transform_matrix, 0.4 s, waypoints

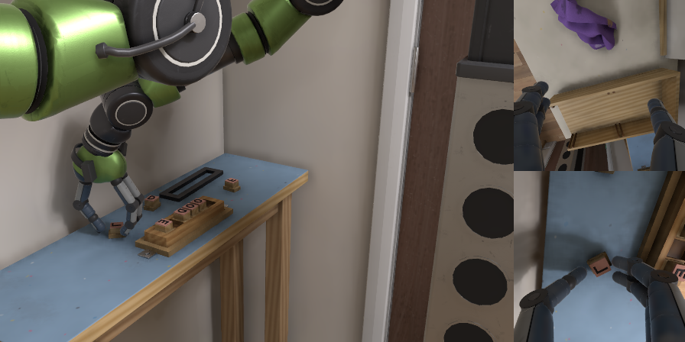R 483 129 25, -9 -8 -99, -94 -32 11, 33, tips 0 -26 145, 12 25 146, -12 25 146. L 281 728 218, 4 2 -100, 94 -33 3, 126, tips 0 75 145, 12 -74 147, -12 -74 147. Base. Camera -194 788 484, 47 -80 -37, -86 -51 0
right matrix: 0.329 -0.940 -0.087 0.483 -0.943 -0.322 -0.080 0.129 0.047 0.108 -0.993 0.025; gripper: 0.033; thumb: 0.000 -0.026 0.145; index: 0.012 0.025 0.146; middle: -0.012 0.025 0.146
left matrix: 0.334 0.942 0.038 0.281 0.942 -0.335 0.018 0.728 0.030 0.030 -0.999 0.218; gripper: 0.126; thumb: 0.000 0.075 0.145; index: 0.012 -0.074 0.147; middle: -0.012 -0.074 0.147
base: 0.000 0.000 0.000

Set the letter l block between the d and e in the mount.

right matrix: 0.328 -0.941 -0.086 0.483 -0.944 -0.322 -0.078 0.128 0.046 0.107 -0.993 0.025; gripper: 0.027; thumb: 0.000 -0.017 0.146; index: 0.012 0.018 0.147; middle: -0.012 0.031 0.146
left matrix: 0.334 0.942 0.040 0.281 0.942 -0.335 0.018 0.728 0.030 0.032 -0.999 0.218
